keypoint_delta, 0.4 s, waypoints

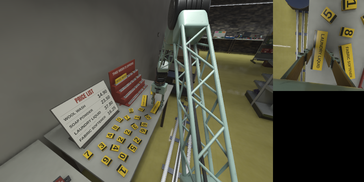R 198 661 796, 1 100 0, -87 0 50, 57. Base. Head -23 32. Camera 689, 0 53 85, 100 0 0

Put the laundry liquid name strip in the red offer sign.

R506474501480501483518501515
